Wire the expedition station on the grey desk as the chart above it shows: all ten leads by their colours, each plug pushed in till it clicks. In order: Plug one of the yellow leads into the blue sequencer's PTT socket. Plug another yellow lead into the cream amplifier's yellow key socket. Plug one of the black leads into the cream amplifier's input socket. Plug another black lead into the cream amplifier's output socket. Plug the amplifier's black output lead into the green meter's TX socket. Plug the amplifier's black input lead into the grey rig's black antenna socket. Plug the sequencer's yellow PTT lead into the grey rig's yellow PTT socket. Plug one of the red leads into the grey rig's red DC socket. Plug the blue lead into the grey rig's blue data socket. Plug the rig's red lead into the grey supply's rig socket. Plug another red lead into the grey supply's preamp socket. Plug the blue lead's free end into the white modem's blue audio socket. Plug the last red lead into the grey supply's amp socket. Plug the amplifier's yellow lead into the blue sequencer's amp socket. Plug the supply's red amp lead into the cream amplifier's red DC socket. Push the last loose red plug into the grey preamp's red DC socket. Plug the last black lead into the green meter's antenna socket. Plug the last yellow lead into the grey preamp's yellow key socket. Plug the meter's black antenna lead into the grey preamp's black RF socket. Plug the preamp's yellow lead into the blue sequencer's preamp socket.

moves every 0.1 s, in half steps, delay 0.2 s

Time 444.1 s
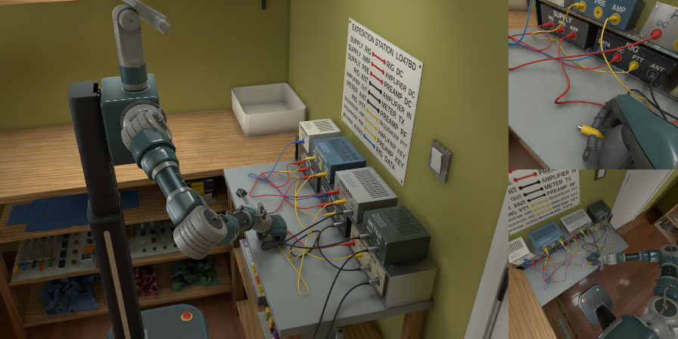C530 R509756582483593532589500546000t518534605i519557606m506543573r490540565l479539558e466676487

R497488503t501508497i502491497m500500497
R497474508500504500500i501491496m500500497r500500497l500500498
R494458516500510500500m500500497r500501497l500500498
R490442531498518501500
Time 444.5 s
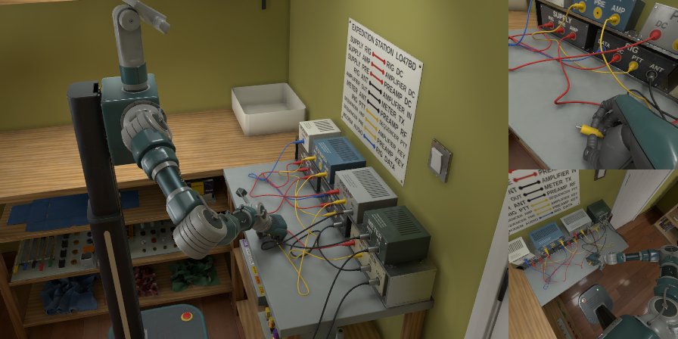C530 R509755582483593532589500546000t518535606i521556607m507543569r490540561l479540555e466676487

R489432544499528503500t501509495m500500497r500501498l500501498
R492432556499538503500t502511494i501489493r500501498
R497438561499548503500t502514493i502487492m500501498
R502446563499556503500t502516491i502485490r500501499l500501499e545564572
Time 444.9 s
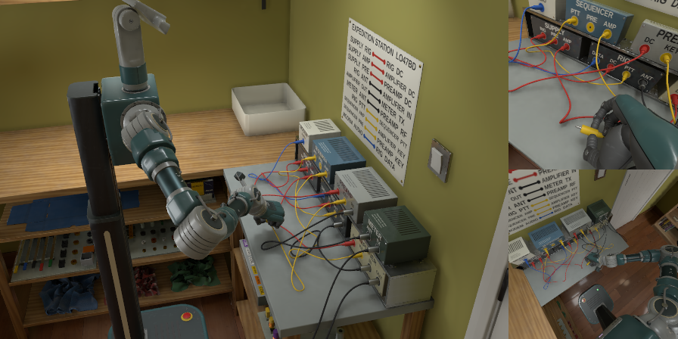C530 R508743588487593534594501534000t518535606i520556608m507543565r490541558l479540553e466677488

R508456562499562503500t503518489i504483489m500501499r500501499e554570596
R514462561499564503500t503520488i504482488m500501499e554572616
R514466561500564504500t503520487i504481487r500501499e550566631
R519470562498564505500e543554641
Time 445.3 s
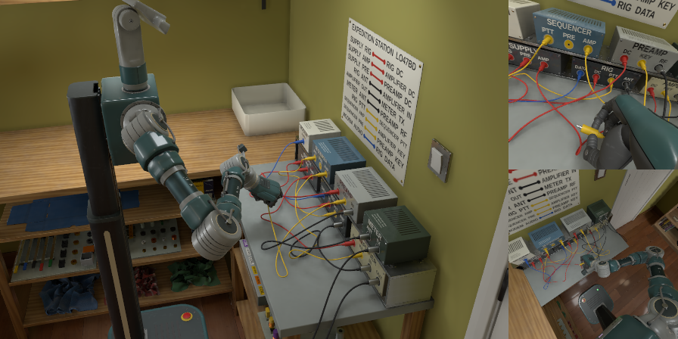C530 R509731601500593537600503493000t518535606i519556607m507544563r490542557l478541551e476690503

R521476556497562503500e534540638
R520484544496548502500e525520605
R513492534499534503500e554460561
R514496522499528503500t502518489i504482488e579408535
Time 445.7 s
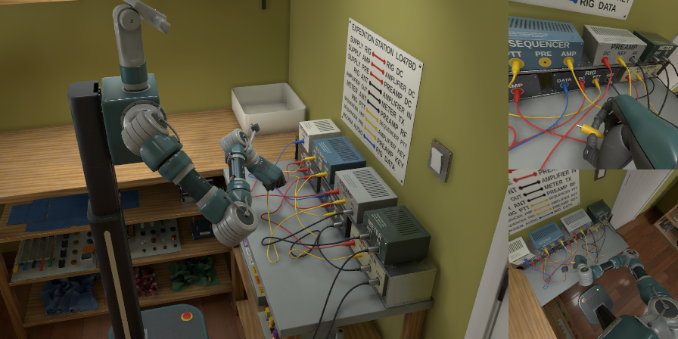C530 R515725614514593534585506448000t518535605i519556607m507545563r490543556l478542551e485702532

R516498517498526501500t502515492i503485491e572404533
R519496522499530503500t502517490i504483489e555418545
R526494534500544504500t502519488i504482487e550414572
R537494543500556504500t503520487i505481486e540416589
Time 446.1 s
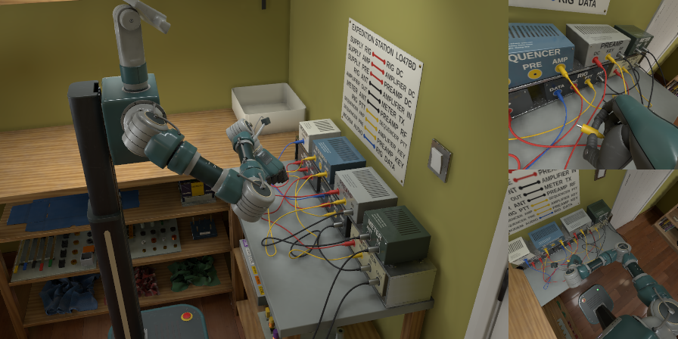C530 R519724619520593529571507430000t518535606i519556607m507545563r490543556l478542551e498689543

R542496545499554503500e522438593
R540498541499546503500e507462580
R534500533499532503500e501474561
R529500526501520502500e498486545
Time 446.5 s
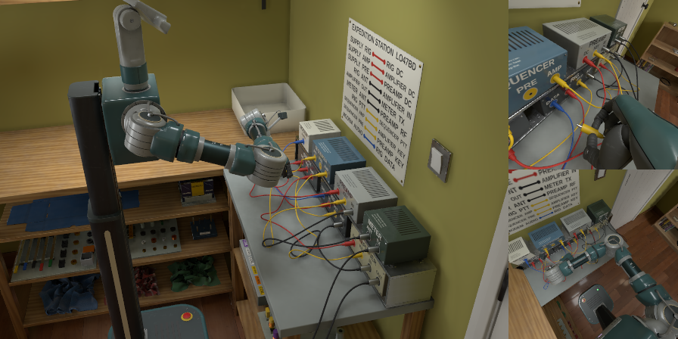C530 R527723627527594520540508409000t518535605i519556607m507545563r490543556l478542551e506673560

R521502517500510500500e497496528
R511502510500504500500t502516491i504484490r499501499
R504500505t501511494i502488493m500501498l500501499
Rt501508496i502491495m500500499
